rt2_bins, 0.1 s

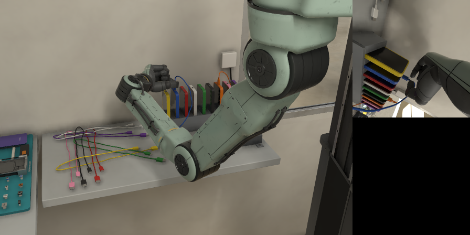R 259 -679 1040, -89 -43 -17, 44 -90 -3, 3, tips 22 40 129, 24 72 131, 8 52 88, -13 48 79. Camera 285 672 1612, -2 -88 -47, -100 2 -1

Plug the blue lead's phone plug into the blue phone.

0 128 128 128 128 128 128 248 128 128 128 128 128 128 128 128 128 128 128 128
